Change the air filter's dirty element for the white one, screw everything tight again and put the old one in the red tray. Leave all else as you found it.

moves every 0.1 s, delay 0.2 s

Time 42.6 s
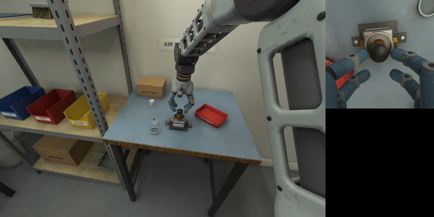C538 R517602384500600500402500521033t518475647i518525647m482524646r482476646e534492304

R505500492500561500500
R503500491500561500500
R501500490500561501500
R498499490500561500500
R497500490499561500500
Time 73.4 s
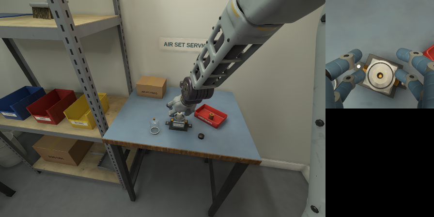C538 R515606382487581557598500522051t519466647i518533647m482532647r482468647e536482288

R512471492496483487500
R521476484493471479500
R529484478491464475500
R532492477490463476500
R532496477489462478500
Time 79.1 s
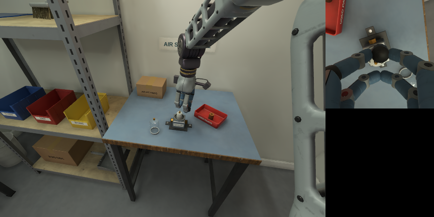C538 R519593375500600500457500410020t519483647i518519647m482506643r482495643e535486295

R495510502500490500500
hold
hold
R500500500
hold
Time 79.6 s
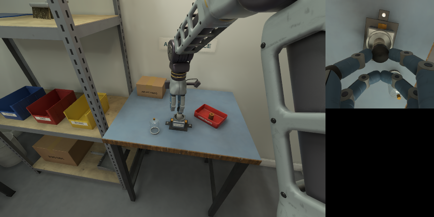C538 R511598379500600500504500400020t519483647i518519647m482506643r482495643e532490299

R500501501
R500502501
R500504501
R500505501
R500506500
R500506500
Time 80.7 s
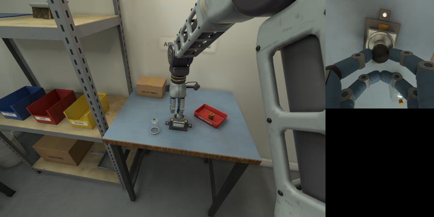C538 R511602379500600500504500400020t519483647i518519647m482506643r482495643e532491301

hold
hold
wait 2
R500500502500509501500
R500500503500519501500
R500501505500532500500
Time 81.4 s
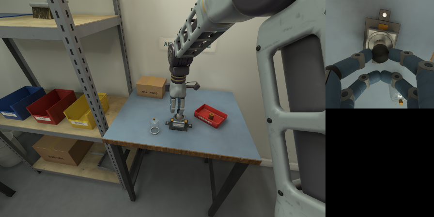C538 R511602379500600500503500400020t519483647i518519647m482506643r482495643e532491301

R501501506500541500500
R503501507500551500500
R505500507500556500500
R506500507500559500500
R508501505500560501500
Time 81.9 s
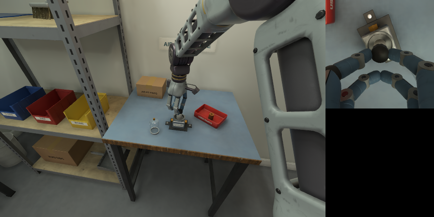C538 R512602382500600500440500420020t519483647i518519647m482506643r482495643e532492303

R509501503500560501500
R509500501500560501500
R509500500500559500500
R509500498500560500500
R508501496499560500500
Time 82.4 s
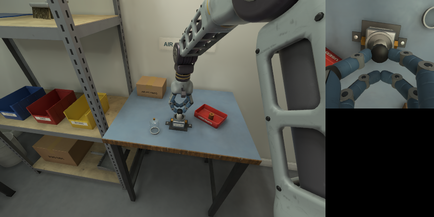C538 R516602384500600500400500510020t519482647i518519646m482506643r482495643e533493304

R507500494500560501500
R506500493500560501500
R504500492500560500500i500480493
R502500491500560500500
R500500491500559500500
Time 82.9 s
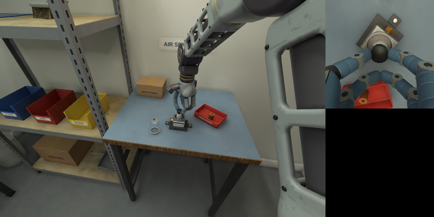C538 R520602381500600500458500591020t519482647i518518646m482506643r482495643e535491302

R498500491500559501500
R497501491500560501500
R495500492500560500500
R493500493499560500500
R492500495499560500500
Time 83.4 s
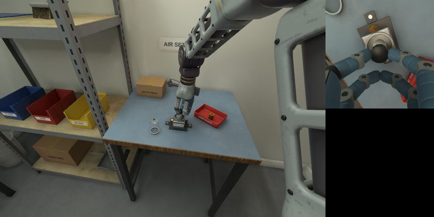C538 R520602376500600500556500583020t519482647i518518647m482506643r482495643e536489299

R491500497499560500500
R490500499500559500500
R490501500500559500500
R491500502500560501500
R491500504500560501500
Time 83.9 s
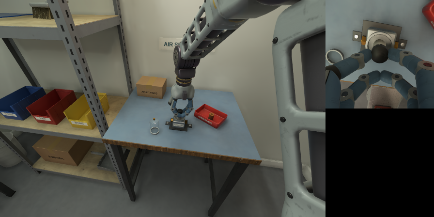C538 R515602374500600500600500494020t519482647i518519647m482506643r482495643e534488298

R493501506500560501500
R494501507499555500500
R497501505499536500500
R499501502500515500500
R500500500
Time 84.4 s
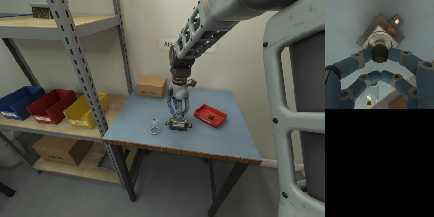C538 R512602376500600500556500417020t519482647i518519647m482506643r482495643e532490299

hold
R500501500500500500500
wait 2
R500500500500498500500t500508497i500489496m500496498r500504498
R500500499500496500500t500499500i500499500m500499500r500501500
R501500499500492500500i500501500m500501500r500499500
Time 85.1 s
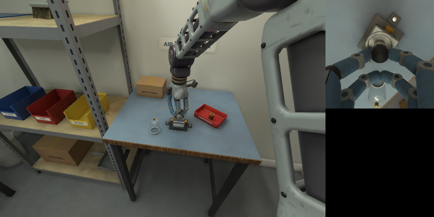C538 R512602377500600500545500410020t519483647i518519647m482506643r482495643e532490300

R501501498500488500500
R502501497500479500500t500500499i500501500m500501500r500499500
R503500496500469500500t500499500m500501500r500499500
R505500496500456500500t500495499i500505499m500505500r500495500
R507500495500446500500t500493500i500507499m500512502r500487502
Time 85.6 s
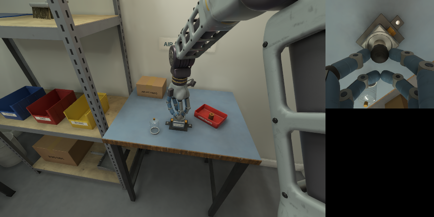C538 R512602376500600500560500420025t519480647i518521647m482508643r482493643e532489299

R509500496500441500500t500495500i500505500m500513503r500486503
R510499498500439500500t500499500i500501500m500511503r500488503
R510500501501439500500i500498500
R510500502501439500500m500504501r500496501
R509500504500439500500
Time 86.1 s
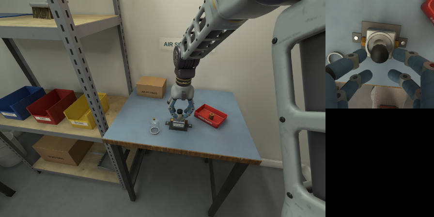C538 R516602374500600500600500509036t519474647i518526647m482522646r482479646e534488298

R508500506500439500500
R506500508500439500500r500499500
R505500509501439500500
R502500509501439499500
R501500510500439499500
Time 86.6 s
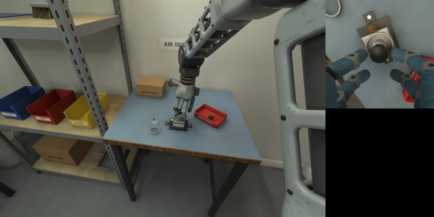C538 R520602377500600500541501591034t519475646i518525647m482524647r482476647e536489299

R498500510500439499500
R497501509500439500500
R494500508501439500500
R493501507500440500500
R491500505500440500500
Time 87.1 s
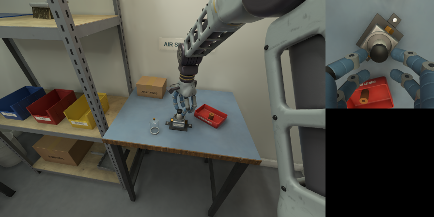C538 R520602382500600500441500581034t519475646i518525647m482524647r482476647e535491302

R491500504500439500500
R490499501501439500500
R490500500501439500500
R490500497500439500500
R491500496500439499500
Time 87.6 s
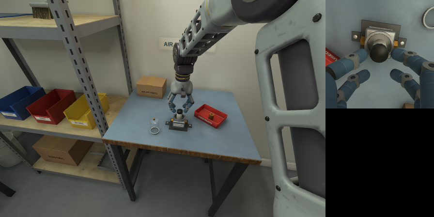C538 R516602384500600500400500499034t519475646i518525647m482524647r482476647e533493304

R493500493501439500500
R494500492501439500500
R497500491500440500500
R498500492500443499500
R500500494500463500500
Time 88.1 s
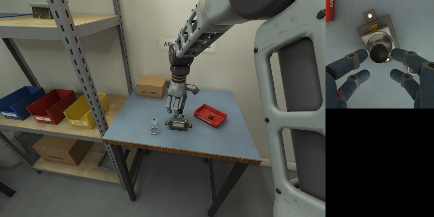C538 R511602381500600500462500408034t519475646i518525647m482524647r482476647e532492302

R499500497500484500500
hold
R500500500
hold
R500500500500501500500t499503500i500496500m500496500r500504500
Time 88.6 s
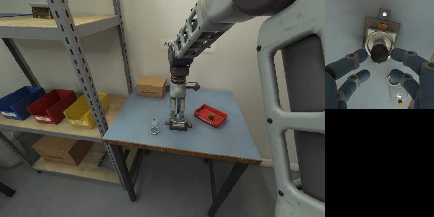C538 R511602379500600500505500400034t519475646i518525647m482524647r482476647e532491301

R500500500500502500500t499506500i500493500m500493500r500507500
R500500501500503500500t500509500i500490500m500490500r500511500
R500500501500504500500t500510500i500495500m500495500r500506500
R500500501500507500500t500499500i500500499m500495500r500506500
R500500502500511500500t500502499i500494498m500497499r500503499
R500501503500519500500t500507497i500486495m500490496r500510496
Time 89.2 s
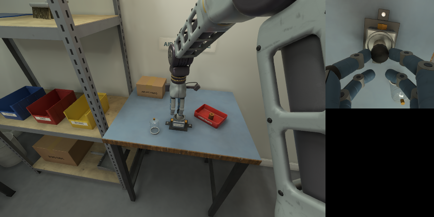C538 R511602379500600500500500400023t518482647i518520648m482516647r482485647e532491301

R501500505500529500500t500513495i500481493m500485493r500515493
R502500506500541500500t500514495i500479492m500485493r500515493
R504500508500551500500t500514495m500490496
R506500508500557500500
R507500507500560501500
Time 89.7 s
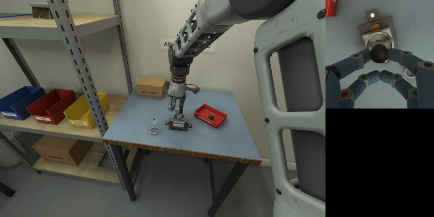C538 R511602381500600500461500408021t518482646i518518647m482506643r482494643e532492302

R508500505500560501500
R509500503500560500500
R510500501499560500500
R510500499499560500500
R509500497500560500500
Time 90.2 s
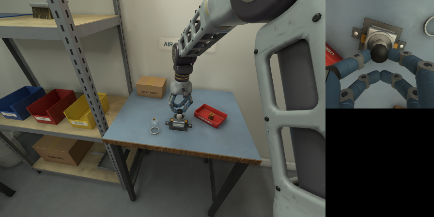C538 R516602384501600500400501495020t518482647i518518647m482506643r482494643e533493304

R508500495500560500500
R507500493500560501500
R506500492500560501500
R504500491500561500500
R502500491499561500500
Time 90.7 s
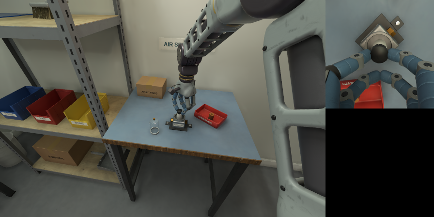C538 R520602382500600500446500584020t518482647i518518647m482506643r482494643e535492303

R499500491499560500500
R498500491500560500500
R496500491500560500500
R494500492500560501500
R492500494500560501500
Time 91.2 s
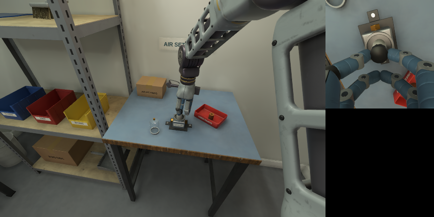C538 R520602377500600500545500589020t518482647i518518647m482506643r482494643e536489300

R491499495500560500500
R490499497499560500500
R490500499499560500500
R490500502500560500500
R490500503500560500500
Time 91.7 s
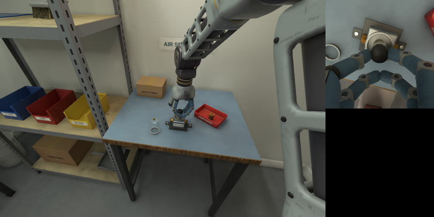C538 R516602374500600500600500506020t518482647i518518647m482506643r482494643e534488298

R492500505500561501500
R493500507500561501500
R495500507500548500500
R498500504500525500500
hold
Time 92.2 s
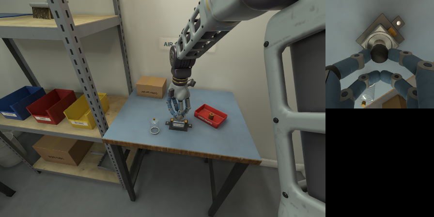C538 R512602376499600500563500422020t518482647i518518647m482506643r482494643e532489299

hold
hold
R500500500500498500500t500507497i500490497m500496498r500504498
R500500500500496500500t500499500i500499500m500499500r500501500
R500500499500492500500i500501500m500501500r500499500
R501500498500488500500t500499500
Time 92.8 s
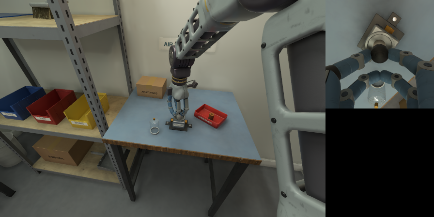C538 R512602377500600500545500411021t518482647i518519647m482506643r482494643e532490300

R502500497500479500500t500499500i500500499m500501500r500499500
R504500496500469500500t500499500i500501500m500501500r500499500
R505500495500456500500t500495499i500504499m500505500r500495500
R507500495501446500500t500494500i500507500m500513502r500487502
R509500496501440500500t500496500i500505500m500514503r500486503
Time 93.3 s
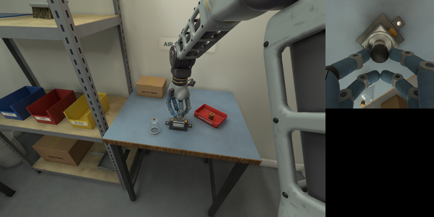C538 R512602376500600500564500424025t518480647i518521647m482508643r482493644e533489299

R510500498500439499500t500499500i500501500m500511502r500488502
R510500501500439499500t500501500m500506501r500493501
R509500502500439500500m500503501
R509500504500439500500m500502501
R508500506501439500500i500499500
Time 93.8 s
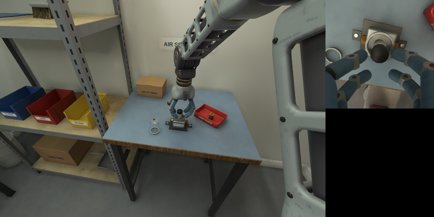C538 R517602374500600500598500519035t518475647i518526647m482522646r482477646e534488298

R507500508501439500500
R505500509500440500500
R502501510500439499500
R500500510500439500500
R498500509500439500500
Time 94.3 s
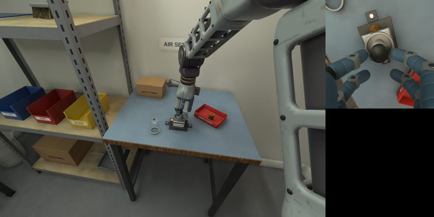C538 R520602378500600500532500595033t518475647i518525647m482524647r482476646e536489300

R497500509501439500500
R494500508501439500500
R493500507500439500500
R491500506500439499500
R491500504501439500500
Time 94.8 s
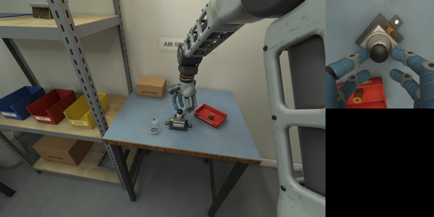C538 R519602382500600500433500574033t518475647i518525647m482524647r482476646e535492303

R490500501501440500500
R491500499500440500500
R490500497500439499500
R491500496500439500500
R492500494501439500500
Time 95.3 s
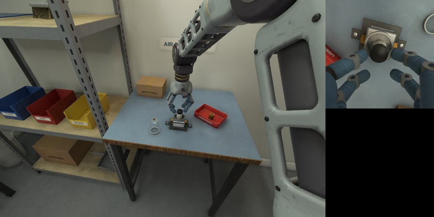C538 R515602384500600500402500478033t518475647i518525647m482524647r482476646e533493304

R495500492501439500500
R497500490500439500500
R498500491500443500500
R499500494500463500500
R500500498500484500500
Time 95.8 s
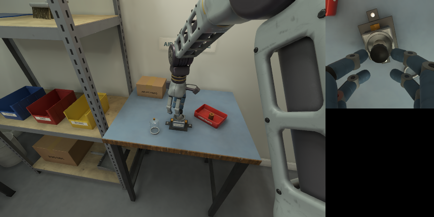C538 R511602380500600500471500404033t518475647i518525647m482524647r482476646e532492302

hold
R500500500
hold
R500500500500501500500t500504500i500497500m500496500r500502501
R500500501500502500500t500507500i500493500m500492500r500506501
R500500501500503500500t500510500i500490500m500489500r500509500
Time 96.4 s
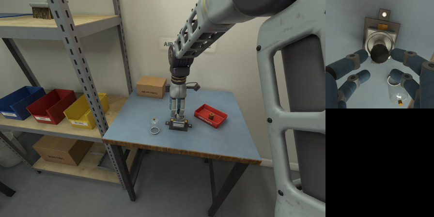C538 R511602379500600500505500400033t518475647i518525647m482524647r482476646e532491301

R500500500500504500500t500505500i500490500m500494500
R500500501500507500500t501500500i500500499m500494500r500506500
R500500502500511500500t500503499i500496499m500498499r500501500
R500501503500519500500t500509497i500490496m500492497r500506497
R501500504500529500500t500513495i500482494m500486494r500513494
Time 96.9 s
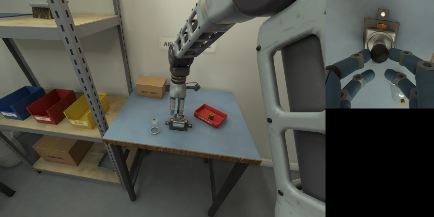C538 R511602379500600500500500400022t518481648i518519648m482515647r482484647e532491301

R502500506500541500500t500516494i500478492m500484493r500516493
R504500508500551500500i500479492
R505500508500557500500i500480492r500508496
R507500506500560500500
R508500505500561500500
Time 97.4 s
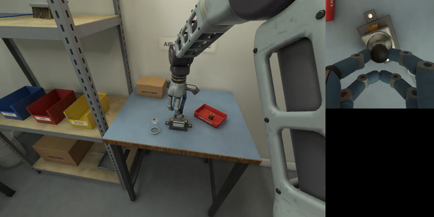C538 R512602381500600500453500412021t518482647i518518647m482505643r482493643e532492303

R509500503499561501500
R509500501499560501500
R509500499500560500500
R509500497500560500500
R508500495500560500500
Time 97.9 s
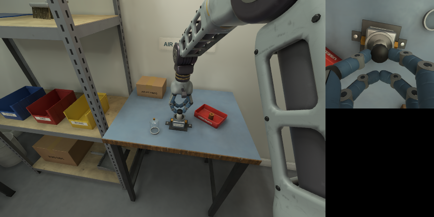C538 R516603384500600500400500506020t518482647i518519647m482505643r482493643e534493304

R507500494500560500500
R505500492500560500500
R503500491500561501500
R502500491500561501500
R500500491499560500500
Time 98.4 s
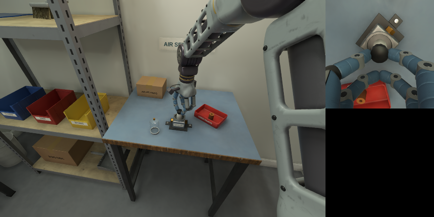C538 R520603382501600500445500584020t518482647i518518647m482505643r482493643e535491302

R498500491499560500500
R495500492500560500500
R494500493500560500500
R493500494500560500500
R491500495500561500500
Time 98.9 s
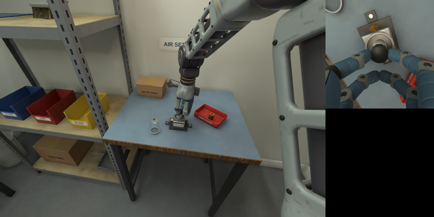C538 R520603376500600500554500584020t518482647i518518647m482505643r482493643e536489299

R491499497500561500500
R490500499500560501500
R490500502500560501500
R491500503499560500500
R492500505499560500500
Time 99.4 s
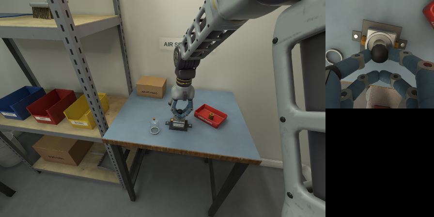C538 R516603374500600500600500506020t518482647i518519647m482505643r482493643e534488298

R493500507500560500500
R495500506500548500500
R498500504500526500500
hold
hold
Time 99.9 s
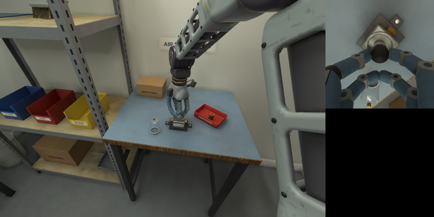C538 R512603377500600500551500414020t518483647i518519647m482505643r482493643e532490300

hold
R500500500500498500500t500508497i500489497m500496498r500504498
R500500499500496500500t500501500i500499500m500499500r500501500
R501500499500492500500t500499500i500501500m500501500r500499500
R501500498500488500500
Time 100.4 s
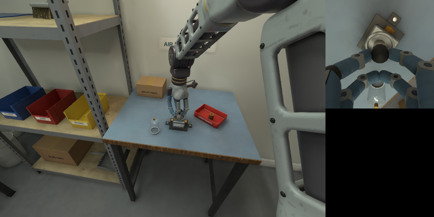C538 R512603377500600500546500411021t518482647i518519647m482505643r482493643e532490300

R502500497500479500500t500499500i500500499m500501500r500499500
R503500496500469500500i500501500m500501500r500499500
R505500496500459500500t500495499i500504499m500505500r500495500
R506500495501452500500t500493499i500507500m500514502r500488502
R508500496501448500500t500495499i500505499m500515502r500487502
